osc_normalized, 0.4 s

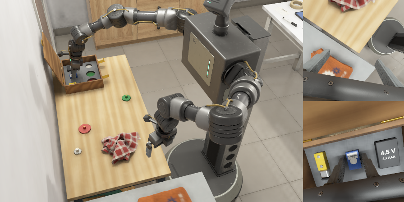R 650 -550 838, 25 -2 -97, -12 -99 0, 40. L 440 252 1000, 4 -14 -99, -96 -27 0, 110. Base. Camera 802 1008 2111, -28 -65 -71, -92 39 1

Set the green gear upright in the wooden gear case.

[-0.018, 0.025, 0.162, 0.000, 0.000, 0.000, 0.28, 0.000, 0.000, 0.000, 0.000, 0.000, 0.000, -1.00, 0.000, 0.000, 0.000]
